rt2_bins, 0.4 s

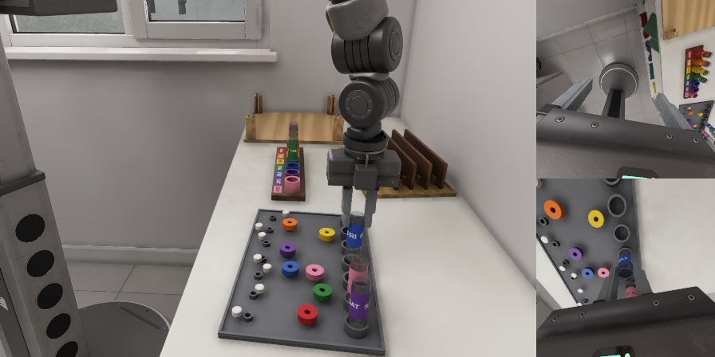R 121 -723 111, 0 0 -100, 46 -89 0, 26. L 458 9 418, 0 0 -100, 0 -100 0, 110. Camera -478 -911 473, 77 47 -42, 52 -85 0

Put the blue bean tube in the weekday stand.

0 169 167 147 128 128 128 255 128 128 128 128 128 128 0
